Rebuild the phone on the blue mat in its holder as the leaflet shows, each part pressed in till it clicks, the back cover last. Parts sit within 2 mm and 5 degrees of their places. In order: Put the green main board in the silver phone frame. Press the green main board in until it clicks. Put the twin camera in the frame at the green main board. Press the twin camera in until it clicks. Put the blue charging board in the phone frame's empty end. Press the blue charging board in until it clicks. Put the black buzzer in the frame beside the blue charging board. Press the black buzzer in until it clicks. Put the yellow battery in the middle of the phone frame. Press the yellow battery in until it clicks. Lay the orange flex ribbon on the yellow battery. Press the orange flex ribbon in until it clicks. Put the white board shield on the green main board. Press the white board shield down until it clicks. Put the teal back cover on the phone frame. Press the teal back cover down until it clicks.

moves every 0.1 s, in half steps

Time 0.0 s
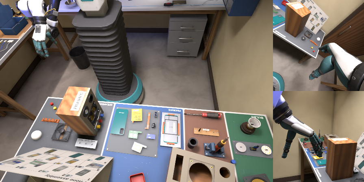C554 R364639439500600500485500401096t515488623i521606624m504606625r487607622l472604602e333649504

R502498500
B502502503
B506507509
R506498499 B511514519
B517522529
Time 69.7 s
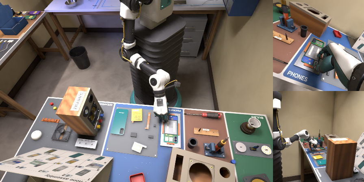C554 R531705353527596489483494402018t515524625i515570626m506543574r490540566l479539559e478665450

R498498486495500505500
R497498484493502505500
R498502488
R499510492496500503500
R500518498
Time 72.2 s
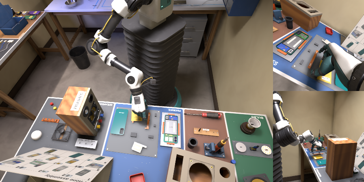C554 R500701358525597495494497400051t515502625i515592626m506543574r490540566l479539559e432638439

R436504517504494499500
R442506516504494501500
R461514511504496501500
R481520505504498499500
R494516503
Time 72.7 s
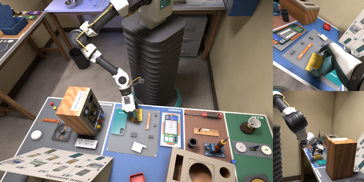C554 R487704361526597499498500400051t515502624i515592626m506543574r490540566l479539559e421618430

hold
hold
hold
hold
hold
R502498498
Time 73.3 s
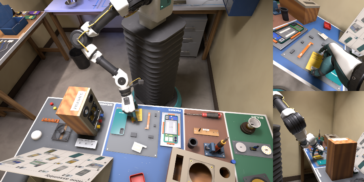C554 R487705361526597500498500400051t515502624i515592626m506543574r490540566l479539559e421620431

hold
hold
hold
R502504502498498502500
R503510504
R503514504500498500500
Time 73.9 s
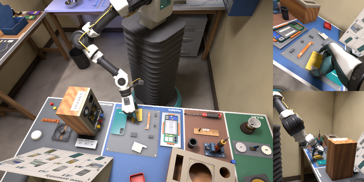C554 R487707361525597499499500400051t515502624i515592626m506543574r490540566l479539559e422622433

R505512503
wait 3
Rt500504500i500496500
hold
Rt500504500i500496500
Rt500504500i500496500
Rt500504500i500495500
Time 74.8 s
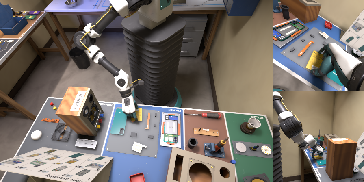C554 R487708362526597500499500400044t515506624i515587625m506543574r490540566l479539559e423625435

Rt500504500i500495500
Rt500504500i500501500
Rt500504500i500501500
Rt500502500i500497500
Rt500505500i501492500m500500499r500500499l500500499
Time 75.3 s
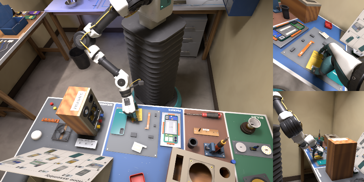C554 R487708362526597500499500400041t516509624i515587625m506543574r490540566l479539559e423625435

Rt500510500i501487500m500500497r500500497l500500497
Ri501487499l501500497
Rt500511499m500500497r500500497
Rm500500497r500500497l501501498
Rm500500497l500500498
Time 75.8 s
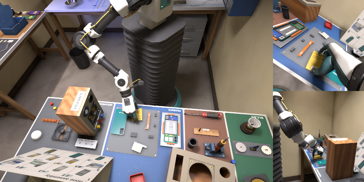C554 R487708362526597500499500400041t515508624i516585625m506543569r490540561l479540555e423625435

Rm500500497r500500497l500500498
Rm500500497l500500498
Rm500500497r500501497l500501498
R502496500
R502494500m500501498r500501498l500501498
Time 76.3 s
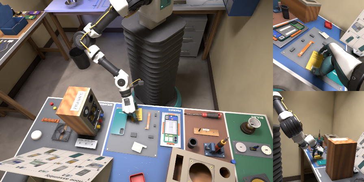C554 R487708362526597500499500400041t515508624i516585625m507543565r490541558l478540552e423625435

R502490500
R506478499
R513468494m500501499r500501499l500501499
R539470481498504500500
R566480470500506500500
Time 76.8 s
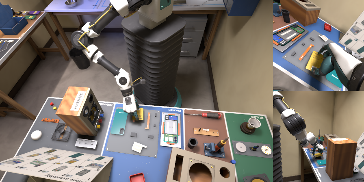C554 R491703359526597499498499400042t515508624i516585625m506545563r490542556l478542550e422621431

R593490463500508498500
R601494460500506498500
R602498458500506498500
R602498456500506498500
R602498456500508498500
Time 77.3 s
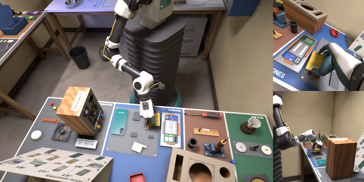C554 R515703349528596497492500400042t515508624i516585625m506545563r490542556l478542550e450653438

R600496458500508498500
R595496461500508498500
R583498465500506498500
R557506476
R534512486498502500500
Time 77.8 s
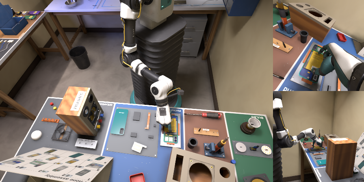C554 R535704340529596496487500401042t515508624i516585625m506545563r490542556l478542550e480663435

R511510496498502500500
hold
hold
R500496502
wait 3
R501496504
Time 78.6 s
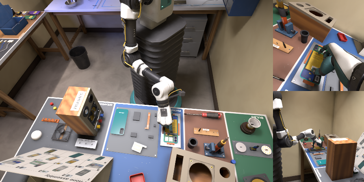C554 R536705340529596496486499401042t515508624i516585625m506545563r490542556l478542550e482664435

hold
hold
hold
R502502500500502500500
R502506498500504500500
R502508498500504500500
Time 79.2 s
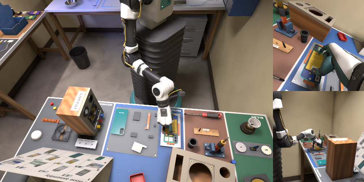C554 R536706340529596495485500401042t515508624i516585625m506545563r490542556l478542550e483664435

R502508500
hold
hold
hold
Ri500488500r499501500
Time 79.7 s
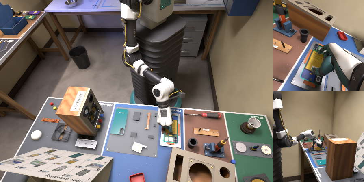C554 R536707339529596495484500401042t515508624i516585625m506545563r490542556l478542550e484664435

Rt500508500i500492500m500499502r500500501l500499501
Rt500501500i500499500m500500506r500499506l501499503
Rt500496500i500504500m500498508l501498507
Rt500495500i500505500m500499508r500499508l501499505
Ri500505500r500499505
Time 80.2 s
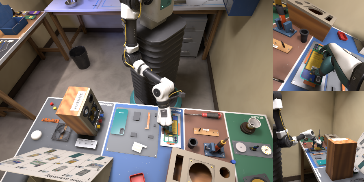C554 R536707340529596495484500401046t515505624i515588626m506543571r490541563l479540556e484664435

Rt500498500m500500503l500500502
hold
Rl500500502
R500488500
R500480498
R498480486496500503500l500499501
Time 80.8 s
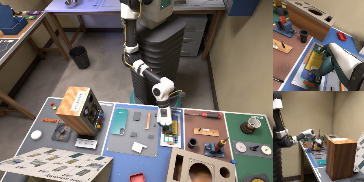C554 R536706339529596495484500401049t515503624i515591625m506543574r490540566l478540559e483664435

R495488472493502505500
R493494463491502506500
R493496461491502506500
R492502467493502505500l501500500
R493508475492502503500
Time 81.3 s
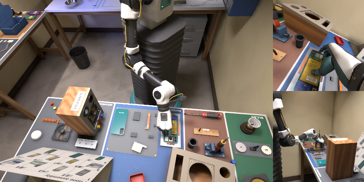C554 R534705331525596489483493402049t515503624i515591625m506543574r490540566l478539560e485663430

R498516488
R501524496
R500530502
R499540504
R499540506t501503501
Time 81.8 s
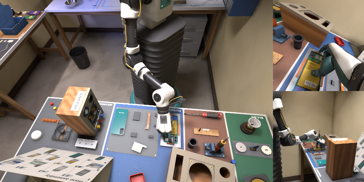C554 R533706328525596487483491402051t515501624i515591625m506543574r490540566l479539560e485662428

hold
R501528506t499503501
R499514506t500503501
R499492506t499503501
R501472506
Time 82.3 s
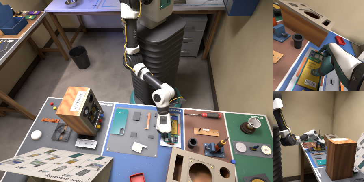C554 R533707329525596489483494402048t516504625i515591625m506543574r490540566l479539560e485662428

R503460504t499502500
R501464504t500499500
R499480504
R500490502
hold
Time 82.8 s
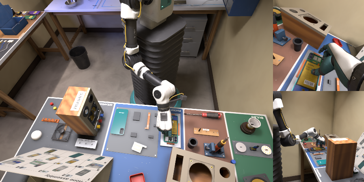C554 R533701329524596487483491402048t515504625i515591625m506543574r490540566l479539560e484662429

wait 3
Rt500498500i499502500
Rt500493500i499507500
Rt500488499i500512499
Rt500487498i500512498
Ri501507498
